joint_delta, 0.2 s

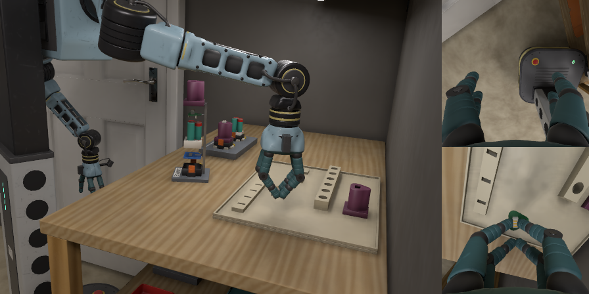R joints 119 122 -126 83 77 -77 8, 206 -664 932, 1 0 -100, 76 -64 1, 5, tips 19 -11 132, 19 10 131, -19 6 130, -19 -6 130. L joints -9 38 -56 78 -161 43 -41, 181 248 608, 0 0 -100, 0 -100 0, 112, tips 19 66 131, 19 -66 131, -19 -66 131, -19 66 131. Torso joints 812. Base. Camera -373 -1151 1224, 63 73 -27, 77 -64 5

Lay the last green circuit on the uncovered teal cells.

R481510598615489391604495t500506497i500492497m500494497r500506497 Lr500500500 B500500500
